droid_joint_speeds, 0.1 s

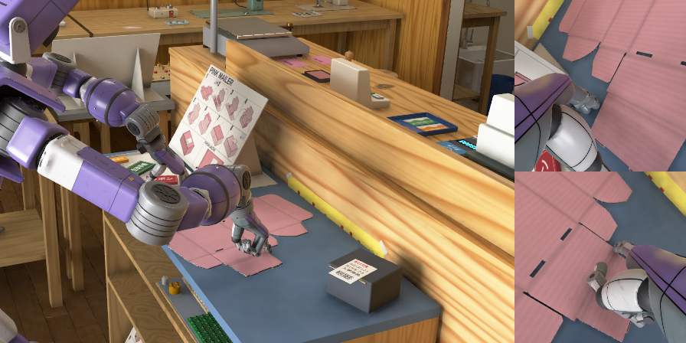R joints 82 44 -70 90 57 -69 32, 531 -194 814, -31 -7 -95, 93 21 -32, 0, tips 41 81 90, 27 144 96, 6 38 67, -9 35 62. L joints 99 54 -97 108 49 -64 48, 492 224 828, -19 22 -96, -95 21 24, 96, tips 15 12 123, 21 -106 124, 3 -109 125, -13 -107 122. Torso joints 433. Base. Camera -124 -1613 1670, 41 83 -37, 90 -43 3

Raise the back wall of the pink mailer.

[-0.12, 0.25, 0.00, 0.56, -0.16, -0.14, 0.49, 1.00, 0.000, 0.000, 0.000, 0.000, 0.000, 0.000, 0.000, 0.000, 0.000, 0.000, 0.000, 0.000, 0.23, 0.07, -0.27, 0.13, 0.07, 0.13, -0.07, 0.00, 0.000, 0.000, 0.000, 0.000, 0.000, 0.000, 0.010, 0.009, -0.007, 0.000, 0.000, 0.000, -0.008, 0.000, 0.000, 0.00]
